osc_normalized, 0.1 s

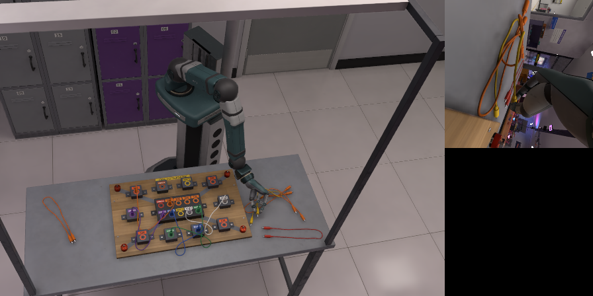R 124 650 46, 59 60 -55, -69 73 6, 1, tips 14 35 124, 16 57 125, 7 45 63. Base. Camera 1133 1275 1846, -48 -42 -77, -74 66 10

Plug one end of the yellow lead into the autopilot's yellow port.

[-0.030, 0.011, 0.082, 0.059, -0.082, 0.054, 1.00, 0.000, 0.000, 0.000, 0.000, 0.000, 0.000, 0.000, 0.000, 0.007, 0.000, 0.000, 0.000]
